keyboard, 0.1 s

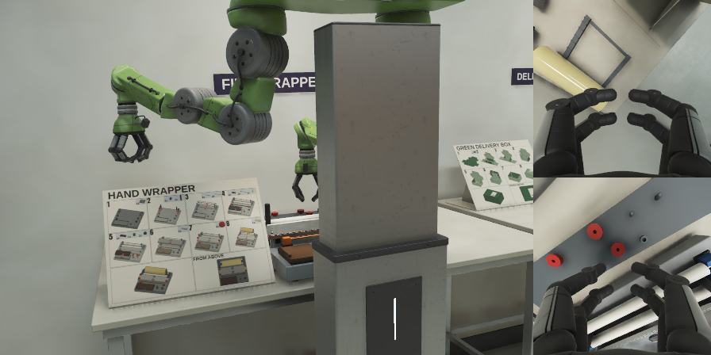R 144 336 1615, 1 100 -1, 96 -1 -27, 34, tips 19 -29 145, 18 21 145, -18 20 145, -18 -21 145. L -425 151 1367, 0 100 0, -60 0 -80, 14, tips 18 15 131, 18 -15 131, -18 -15 130, -18 15 131. Base. Camera 462, -1 15 99, 100 4 0

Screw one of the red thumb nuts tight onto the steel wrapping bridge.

R> f8 w2 q1 x9 thumb 0 1 0
